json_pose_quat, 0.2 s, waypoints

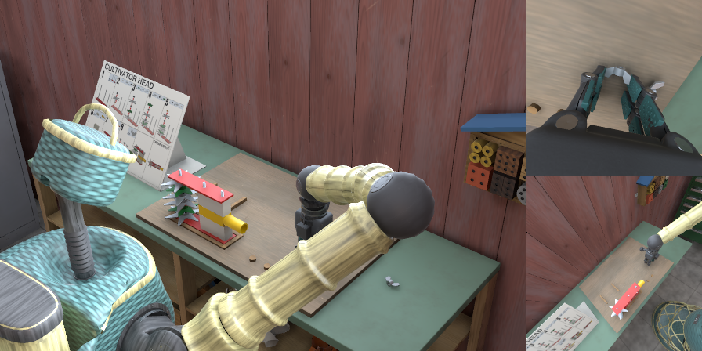R 602 -181 32, -1 0 -100, -11 -99 0, 38. Camera -588 -949 1194, 67 52 -54, 60 -80 -3
{"arm": {"position": [0.602, -0.181, 0.032], "rotation": [0.000, -0.999, 0.053, 0.003], "gripper": 0.038}}

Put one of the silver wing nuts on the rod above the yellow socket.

{"arm": {"position": [0.607, -0.174, 0.059], "rotation": [0.001, -0.999, 0.027, 0.026], "gripper": 0.036}}
